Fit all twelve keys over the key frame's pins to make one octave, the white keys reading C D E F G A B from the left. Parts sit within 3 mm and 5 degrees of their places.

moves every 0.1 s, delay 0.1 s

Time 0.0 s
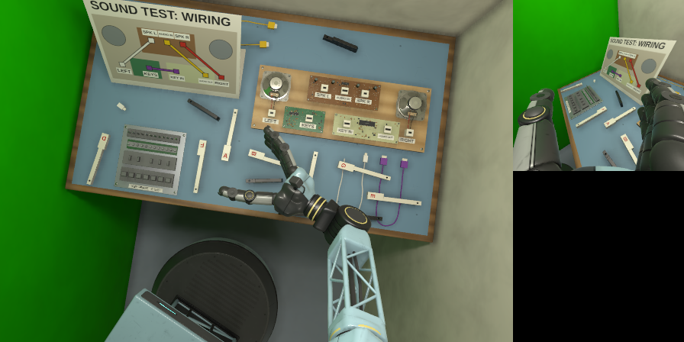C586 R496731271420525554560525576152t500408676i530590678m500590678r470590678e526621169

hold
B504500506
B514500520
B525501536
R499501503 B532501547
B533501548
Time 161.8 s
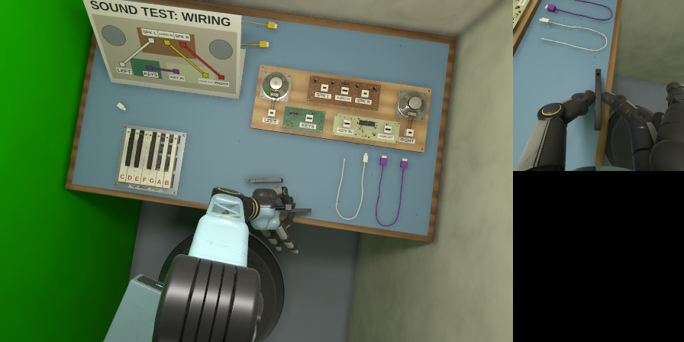C586 R523781243563578496500495400008t500483676i530617663m500514678r470615665e486616218

R457496530500481500500e483498502
R455499528500481500500
R454500525500481500500
R454500524500481500500
R453500521500480501500
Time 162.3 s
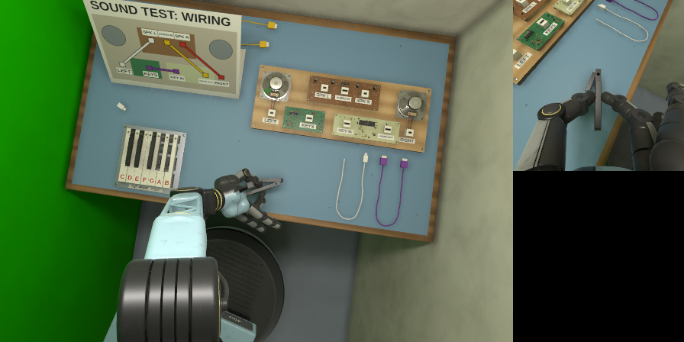C586 R499779258561577517534494406008t500483676i530616663m500514678r470615666e475614219

R454500520500480501500
R454500519500481501500
R454500519500481500500
R455500517500481500500
R456500516500481501500
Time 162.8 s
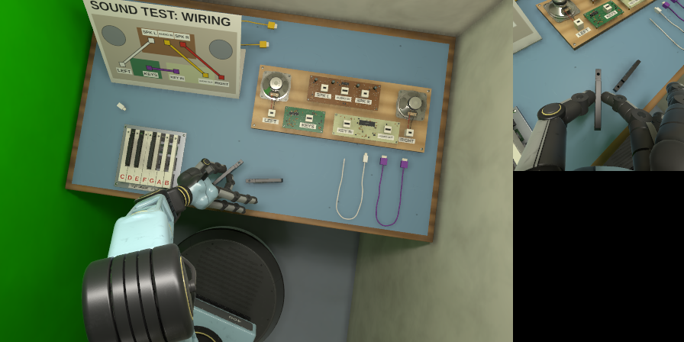C586 R473779269551577537565493425008t500483676i530616663m500514678r470615666e466615221

R457500515501480501500
R457500514501480501500
R458500513500480501500
R460499512500481500500
R464499510500482500500
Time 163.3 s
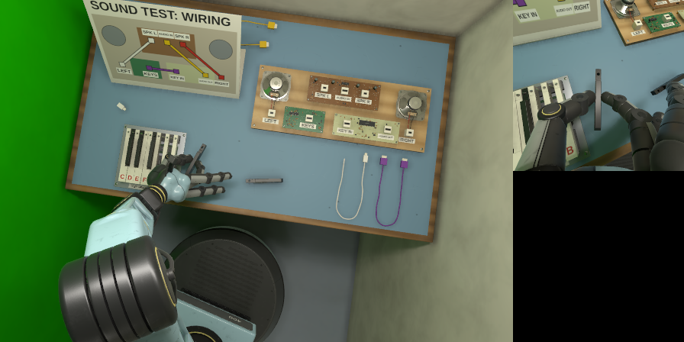C586 R449779278534578553588493453008t500483676i530616663m500514678r470614666e459616222

R466500508500483501500
R473500508500486501500
R479500508500490501500
R485501507500493501500
R489502505500495501500
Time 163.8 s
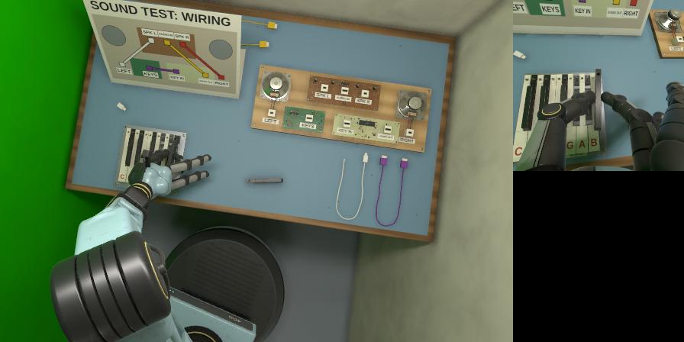C586 R433779282520578559597493477008t500483676i530616663m500514678r470614666e456617223

R493504503500496500500
R494505503501497500500
hold
R499501500
hold
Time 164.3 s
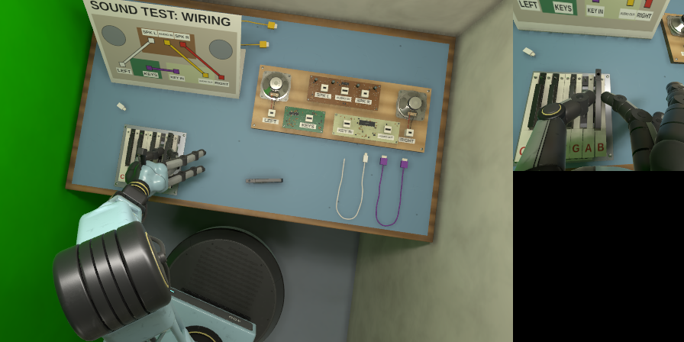C586 R430781284517578561598493482008t500483676i530616663m500514678r470614666e456619226

hold
R500502499501498502500
R500504498501498503500
R501505499501499502500
R500504500
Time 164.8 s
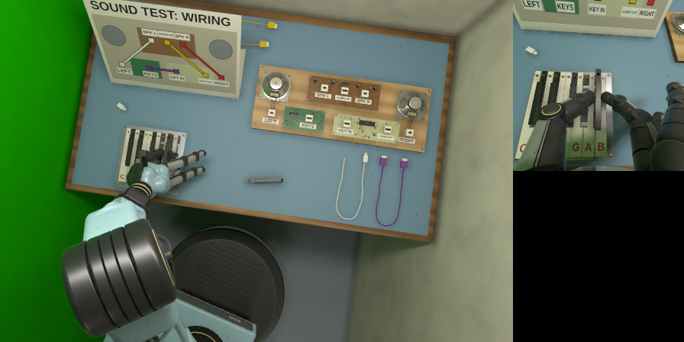C586 R430782283513578562599496483008t500483676i530616663m500514678r470614666e458620227

R500503500
R500503500
R500504500
R500505500
R501505500
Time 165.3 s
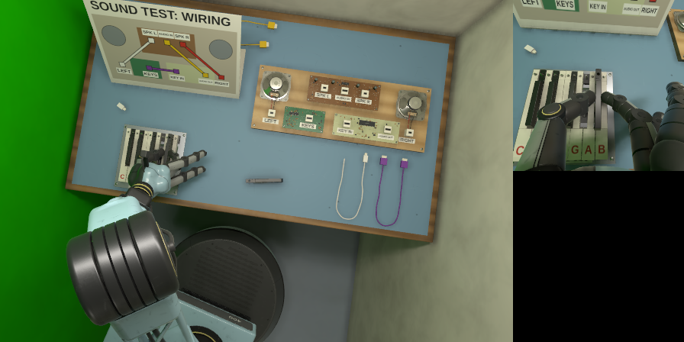C586 R430784284513577562599496484008t500483676i530616663m500514678r470614666e458622230

R501505500
R500504500
R500504500
hold
hold
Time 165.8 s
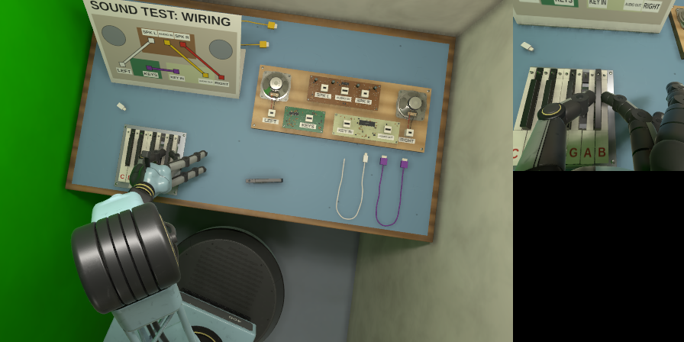C586 R430787284513577562599496484008t500483676i530616663m500514678r470614666e458624233

hold
Ri500499501m500499500r500504497
Rt500501500r500501499
Rt500499500i500500499m500501500r500499500
Ri500501499r500499501
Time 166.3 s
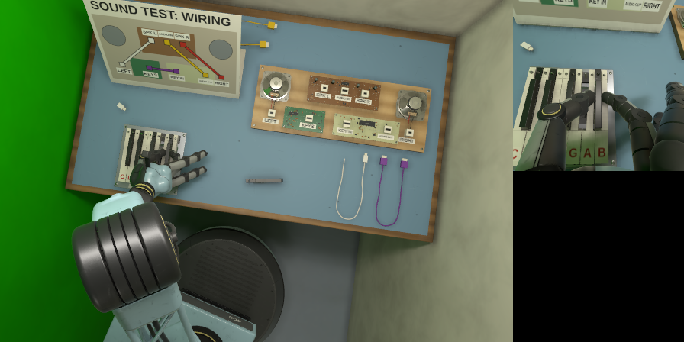C586 R430787284513577562599496484009t500483676i530616664m500515678r470615665e458624233

Rt500498500i500501499m500501500
Rm500501500
Rt500498500m500502500
Ri500504497m500502500r500504496
Ri500506496m500502500r500507494
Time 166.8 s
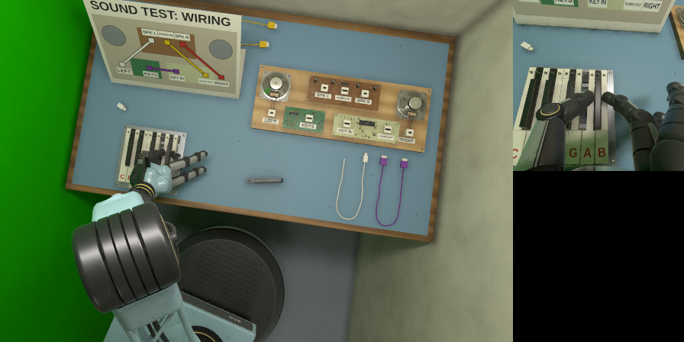C586 R430787284513577562599496484013t500481676i530617663m500517678r470615666e458624233

Rt500499500i500506495r500508493
Ri500503497r500509492
Ri500501499r500509492
Ri500505496
Ri500505496r500505496
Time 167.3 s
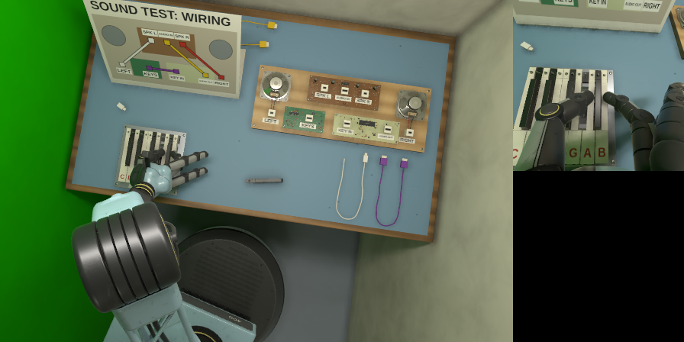C586 R430787284513577562599496484015t500480676i530620661m500518678r470621660e458624233

R500499500r500504496
R500497500r500502498
R500494500i500501499
R501493500499499500500
R501493500
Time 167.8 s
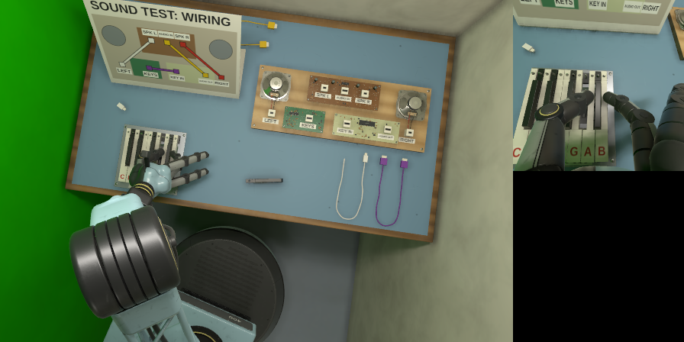C586 R430785284513577562599496484015t500480676i530623658m500518678r470625657e458623231

R502493500498498499500i500502498
R504492500497497498500
R507491500496495498500
R511489500494492497500
R516489500492489496500
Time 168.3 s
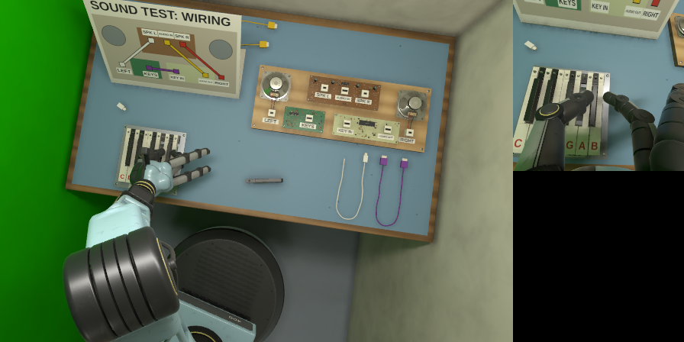C586 R432781283511580559599493491015t500480676i530623659m500518678r470625657e459618225

R520489499491487496500
R523490497490486496500
R524492497490485496500
R525494497491484496500
R526496496492483497500
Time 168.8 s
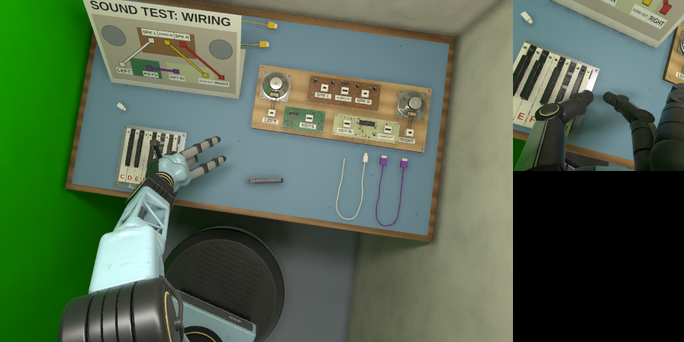C586 R444776282504588546597486519015t500480676i530623659m500518678r470625657e463609212

R527497495493483498500i500503497
R528497495493483498500
R529499495494483498500
R528500494494483499500
R530501494494483500500
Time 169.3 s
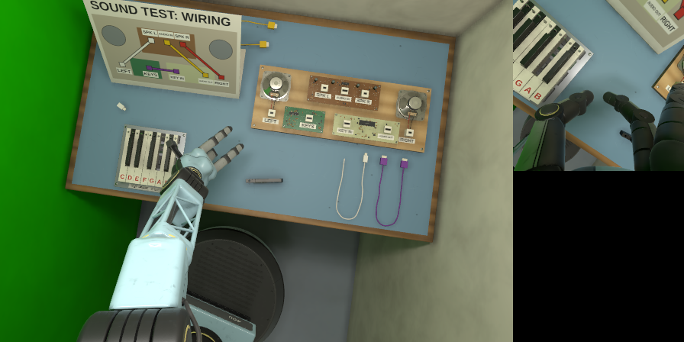C586 R458775279495594535585486551016t500479676i530622659m500518678r470625657e468606206

R530501495495482500500
R530502494496482501500e524503500
R531503493496482502500
R530503493497482503500
R531504492498483504500
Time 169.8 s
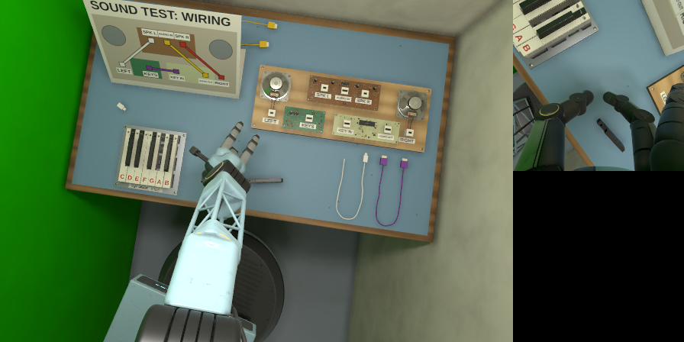C586 R474776276483596523563492577016t500479676i530622659m500518678r470625657e481607205

R532505492500483505500e535509500
R531506491500482505500e535511500
R531506491500483505500e537512500
R531507490501483506500e538513500
R530507490502483507500
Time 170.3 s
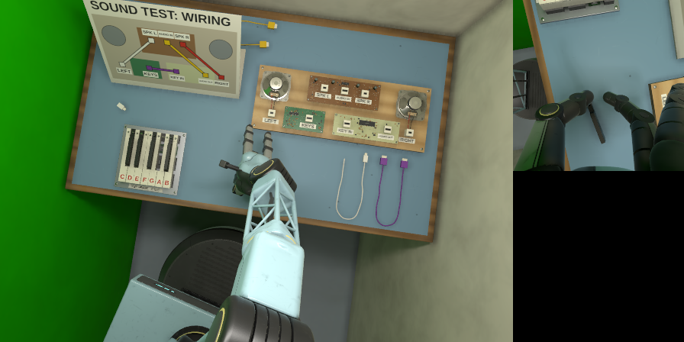C586 R491779271468594515534497594016t500479676i530622659m500518678r470625657e500612205

R528507491502484506500
R525506491502486505500
R521506492502489505500
R516505495501492504500
R511504496501494503500
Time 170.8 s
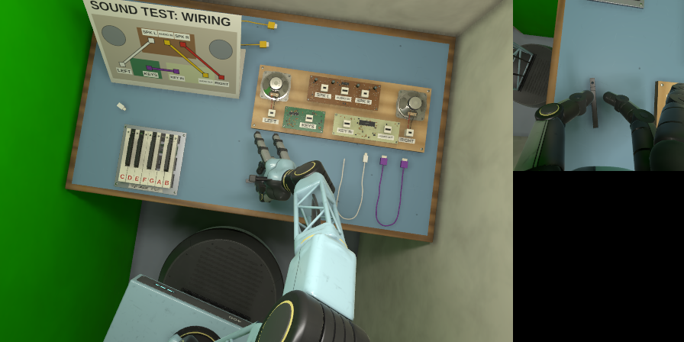C586 R504782266455589508509495599016t500479676i530622659m500518678r470625657e517620204

R506502498
R504501498500498501500
R503501499500498501500
R503502499500498501500
R503501499
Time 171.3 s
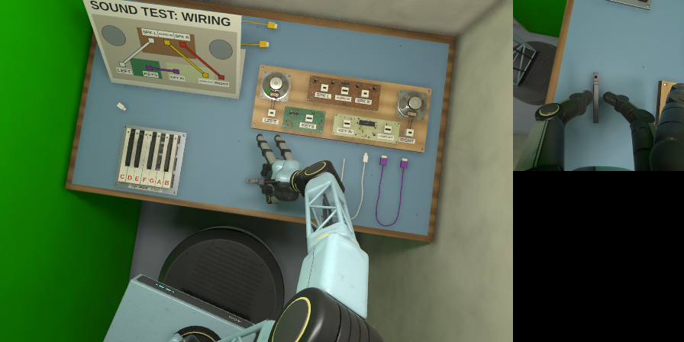C586 R507783265452588506503494600016t500479676i530622659m500518678r470625657e522623204

R503501499501498500500
hold
R501501500500500500500
R500500500
hold
R500501500t500499500m500501500
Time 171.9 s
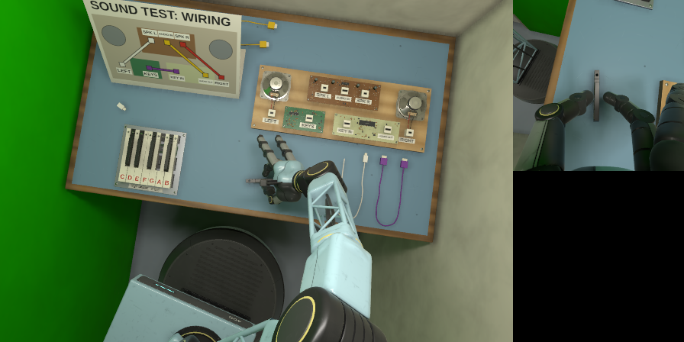C586 R508784264452587506501494600016t500479676i530622659m500518678r470625657e523624204

R500505500t500496500m500504500
R500509500
R500513500
R500515500
R500513500
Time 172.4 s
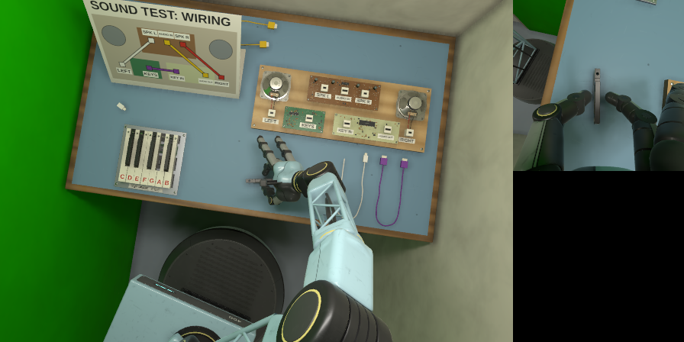C586 R508788264452587506501494600023t500476676i530622659m500522678r470625657e525626206

R500509500
R500504500500500500500
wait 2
Rt500502500i500502498m500498500
Rt500506500m500494500
hold
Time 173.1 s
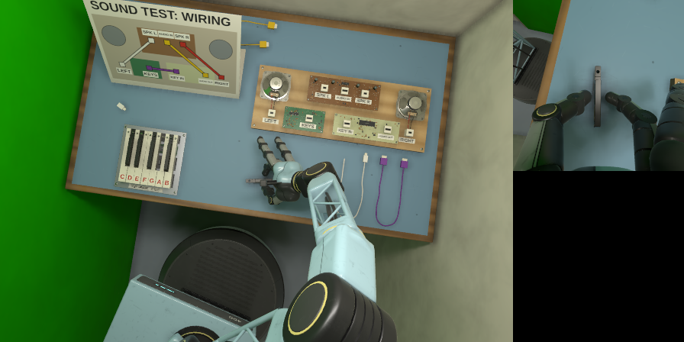C586 R508792264452587506501494600023t500476676i530622659m500522678r470625657e528629208

Rt500506500i500503497m500494500
Rt500506500m500494500
Rt500506500m500494500
Rt500501499m500498499
Rt500502499i500502498m500496498r500497503
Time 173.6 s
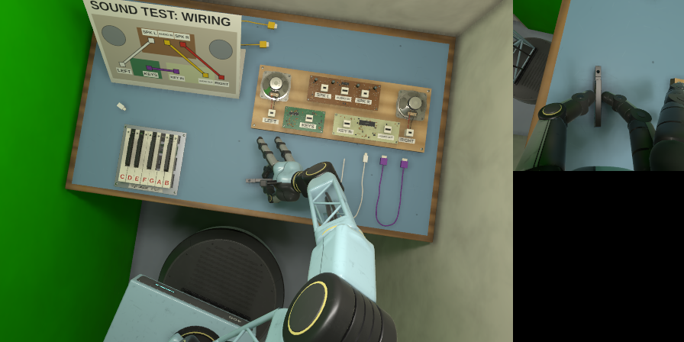C586 R508792264452587506501494600008t500483677i530621660m500514679r470625657e528629208

R500499500i500501499r500494505
R500494500i500500499r500495504
R500489499i500501499
R499485499i500501499r500496503
R498483500500501500500
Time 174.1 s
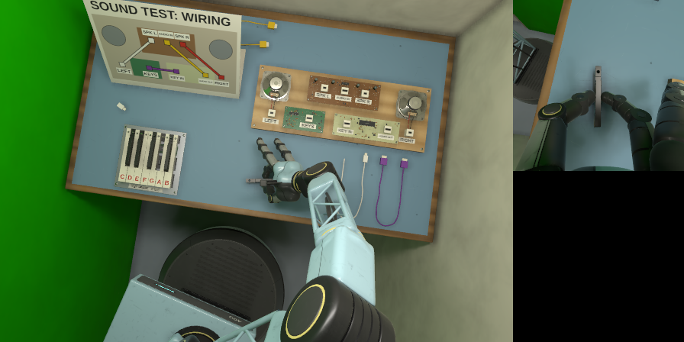C586 R508789264452587506501494600008t500483676i530617664m500514678r470619661e526627207

R492479502500504499500
R485476504500509497500
R477479505499513495500
R471484506499516494500
R469490507499518494500
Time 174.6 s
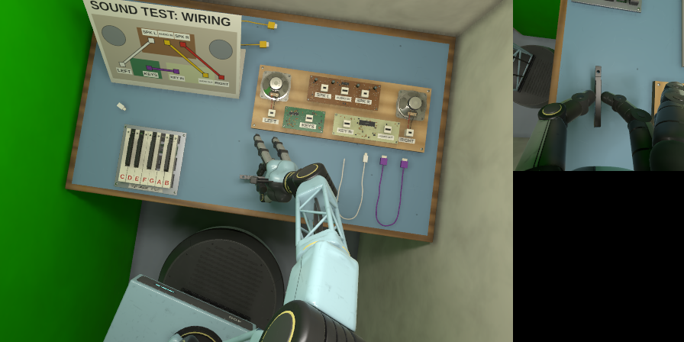C586 R502778266457589511513494599008t500483676i530616665m500514678r470616664e515617201

R469493506499518494500
R469496507498518495500
R468498507498519496500
R467499507498519496500
R468499507498518496500
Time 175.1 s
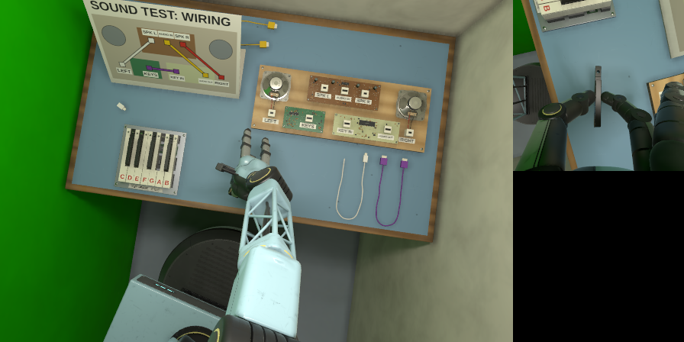C586 R485775270472594521546494589008t500483676i530616665m500514678r470616664e497609200

R470499507499516497500
R473500506499515498500
R475500506499515499500
R475500506500514500500
R476500506500514500500
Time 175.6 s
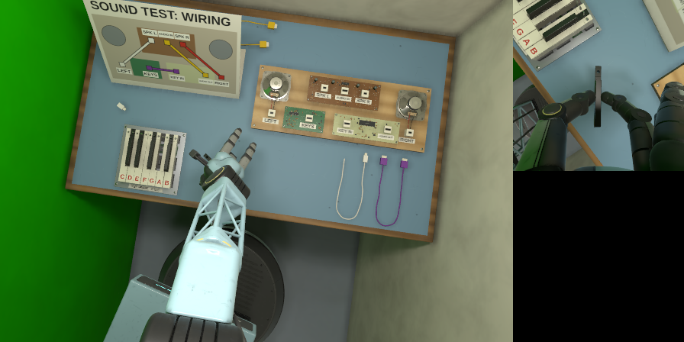C586 R470775273483595525571494570008t500483676i530616665m500514678r470616664e480606203

R476499505500514500500
R475499506501514500500
R475500506502514500500
R475500506502514500500
R472500506502515501500
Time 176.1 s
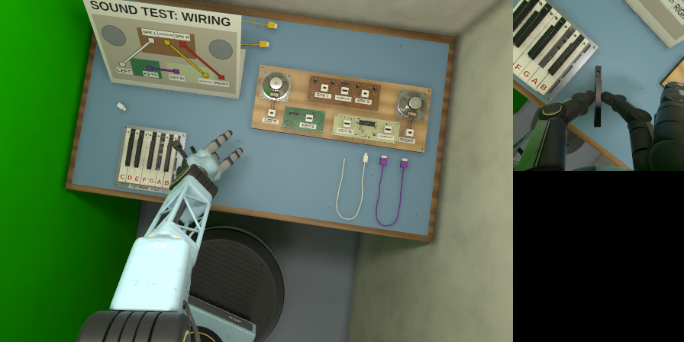C586 R457775277490595529587494548008t500483676i530616665m500514678r470616664e466606205

R469500507504517501500
R469500507505517501500
R469500506505517501500
R468500507505518501500
R469500507506518500500
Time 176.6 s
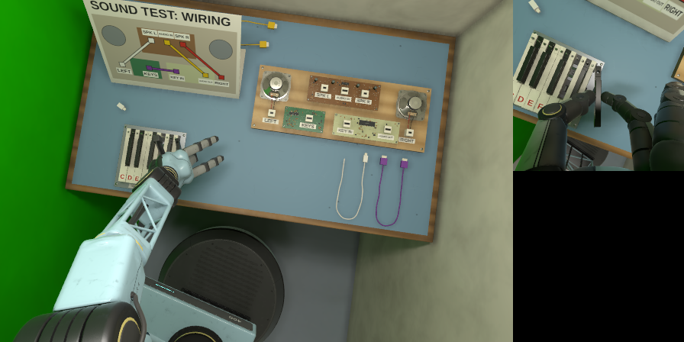C586 R441775281499593537598494519008t500483676i530616665m500514678r470616664e450606206

R470501507506516500500
R475502505506514500500
R481504504505511499500
R485506503503508499500
R489507503502505500500
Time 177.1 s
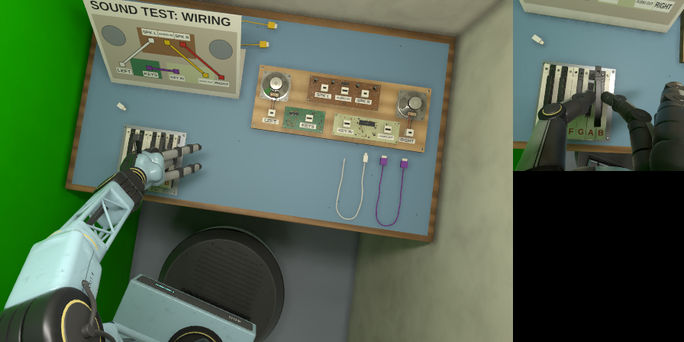C586 R427776284511589545599493489008t500483676i530616665m500514678r470616664e437610208

R494508502502503500500
R497509501
R499508500
hold
hold
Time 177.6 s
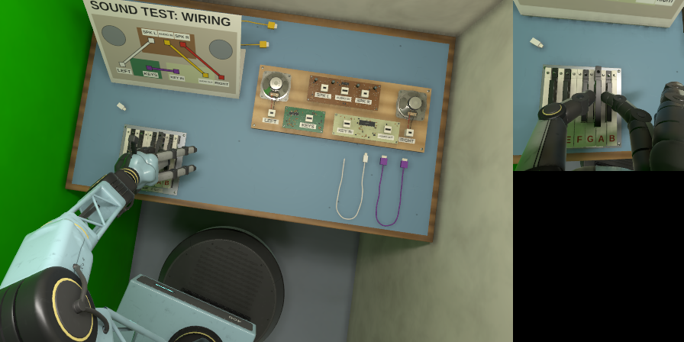C586 R423781285514587547598493484008t500483676i530616665m500514678r470616664e434613213

hold
hold
R500501500499500499500
R500503501498500498500
R499504501
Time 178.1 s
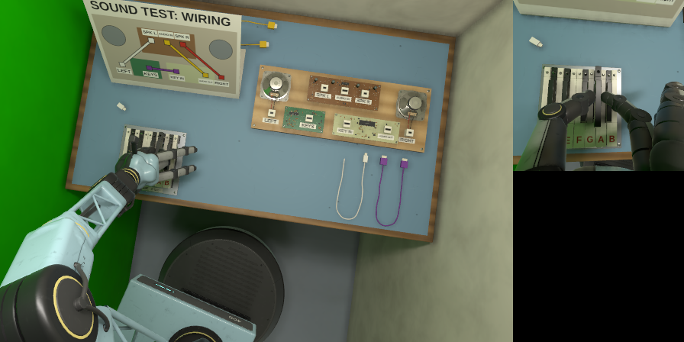C586 R424781285514588546598493484008t500483676i530616665m500514678r470616664e433614213

R500504500
R501503499
R501503499
R500504500
R500504500
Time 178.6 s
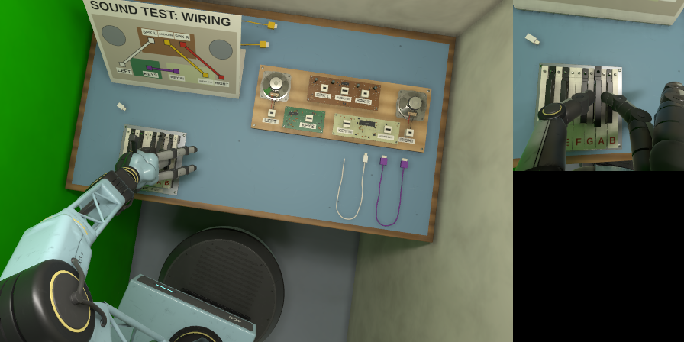C586 R423783285515588545598491484008t500483676i530616665m500514678r470616664e432615215

R500504500
R500503500
hold
hold
Rt500501499i500503498m500498499
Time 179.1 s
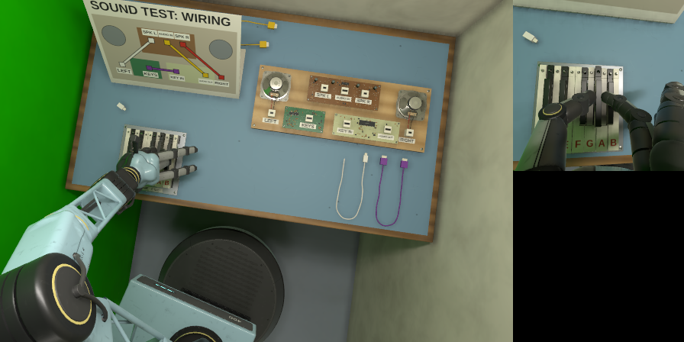C586 R423785285515588545598491484007t500484676i530616665m500514678r470616664e432616216

Rt500501500i500501499m500499500
Rt500499500i500499500m500500499
Ri500499501m500501500
Rt500498500
Rt500497500m500501500
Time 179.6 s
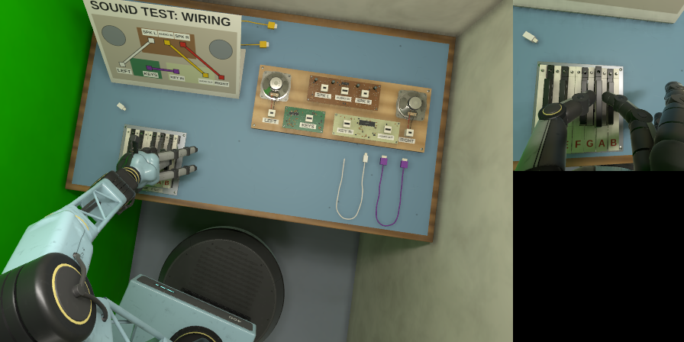C586 R423785285515588545598492484009t500484676i530616664m500516678r470616664e432616217

Rt500495501m500503500
Rt500494501
Rt500493501
Rt500493501
hold
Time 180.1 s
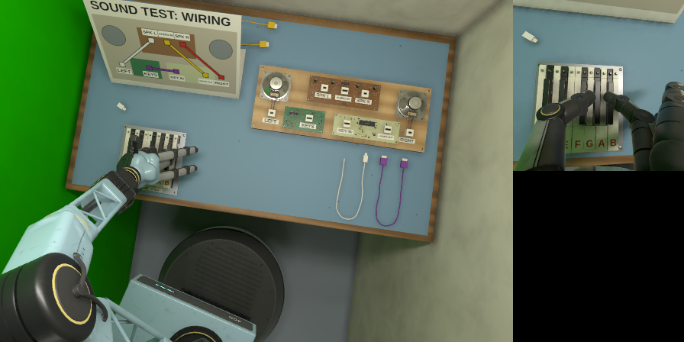C586 R424785285515588545598491484013t500483675i530616665m500519679r470616664e432616217

Rt500493502
Rt500493502
Rt500492503
R499499500
R499493500t500492503
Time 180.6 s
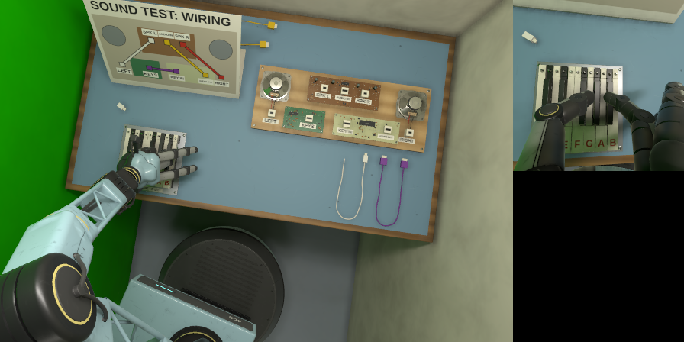C586 R424785285515588545598491484015t500481675i530616665m500519679r470616664e432616216

R499484499t500492503
R499473496
R499464490t500502499i500504497r500504497
R498462479t500505498i500506495m500499499r500506495
R496466470i500506495r500507495
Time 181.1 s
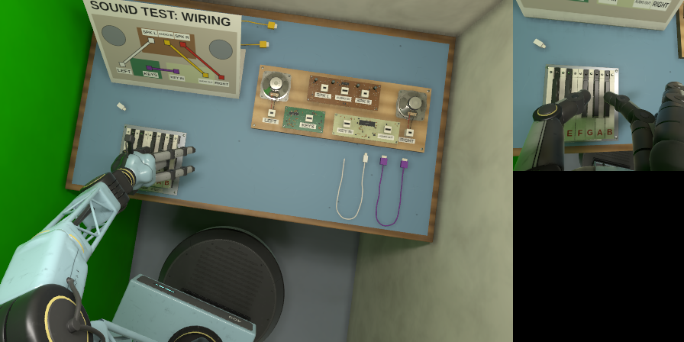C586 R423774283515588545598492484022t500474678i530616664m500519679r470617663e434609206

R496474467i500505495r500505496
R496482470i500504496
R497488477t500501500i500504496r500501499
R498493484i500503497
R500497492
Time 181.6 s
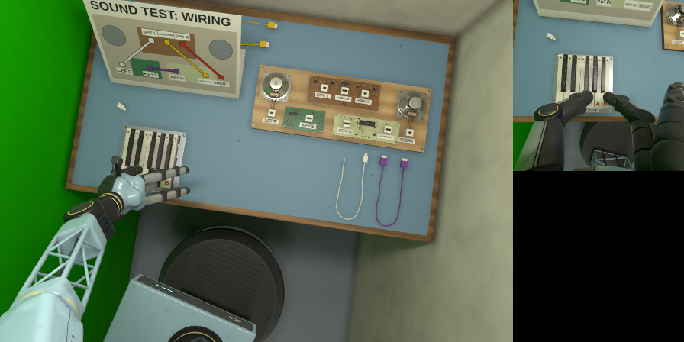C586 R421761268515588546598492484016t500479676i530620661m500518678r470624658e441600187

R500499498
Ri500503497
Ri500506495
hold
Ri500505496
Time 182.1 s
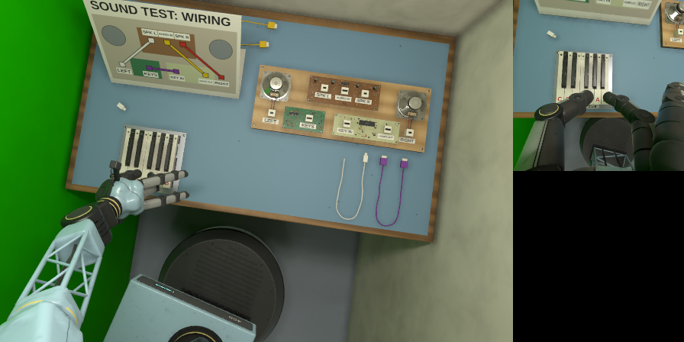C586 R421760266515588545598492484016t500479676i530619662m500518678r470624657e442599185

Ri500503497
hold
hold
hold
hold
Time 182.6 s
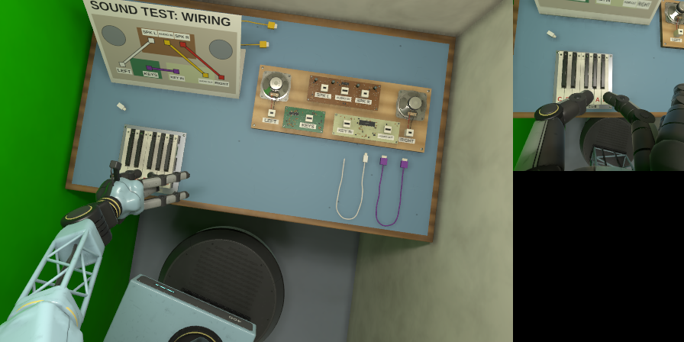C586 R421760266515588545598491484016t500479676i530624657m500518678r470624657e442599185

hold
hold
hold
hold
hold
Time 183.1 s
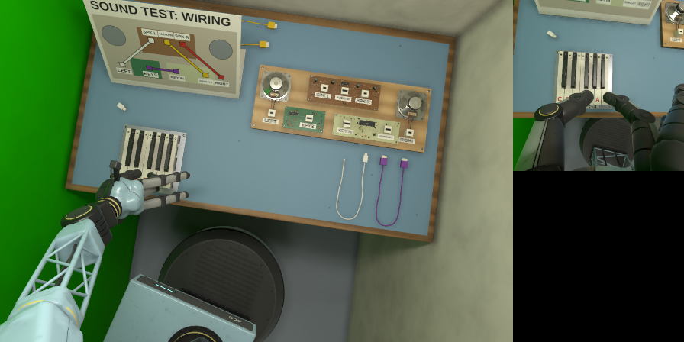C586 R421760266515588545598491484016t500479676i530625657m500518678r470624657e442599185

done
